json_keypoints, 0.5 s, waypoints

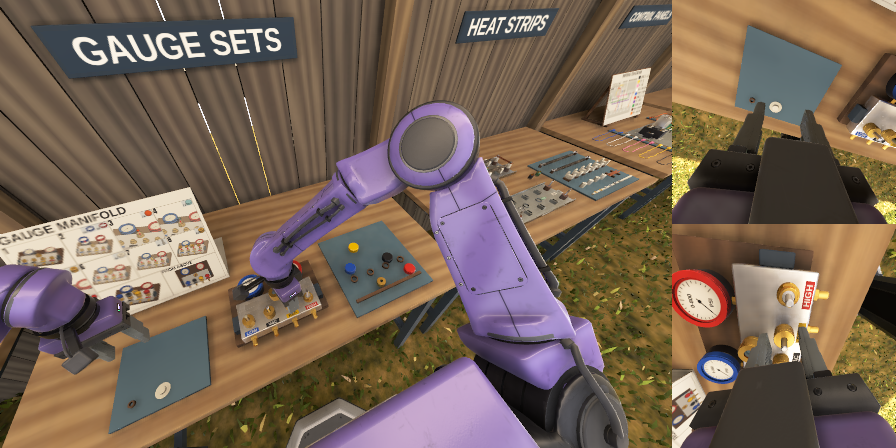R 420 -22 72, 0 0 -100, -95 -30 0, 39. L 427 306 143, 0 0 -100, 19 -98 0, 50. Base. Camera 125 -32 643, 64 -28 -72, -40 -92 0
{"right": {"points": [420.4, -22.2, 192.3, 448.1, -13.0, 72.2, 392.0, -31.0, 72.4]}, "left": {"points": [427.6, 305.2, 262.6, 434.1, 271.2, 142.5, 420.5, 340.0, 142.7]}, "base": [0.0, 0.0, 0.000]}

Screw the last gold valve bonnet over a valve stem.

{"right": {"points": [415.5, -81.5, 256.9, 439.8, -64.8, 136.9, 390.9, -97.5, 136.8]}, "left": {"points": [427.3, 304.8, 262.9, 433.8, 270.9, 142.7, 420.2, 339.6, 143.0]}}
